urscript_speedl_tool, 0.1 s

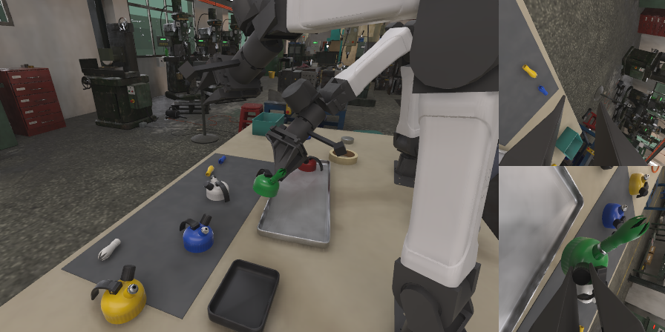R 77 272 532, -64 62 -44, -43 -77 -46, 18. L -100 97 581, -52 59 61, -33 -80 50, 36. Camera 363, 0 43 90, 100 -1 0

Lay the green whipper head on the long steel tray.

speedl(in_tool([0.194, 0.026, 0.016, 0.29, 0.76, -0.27]), a=5) # right
rq_move(229) # right
speedl(in_tool([0.000, 0.000, 0.000, 0.00, 0.00, 0.00]), a=5) # left
rq_move(133) # left
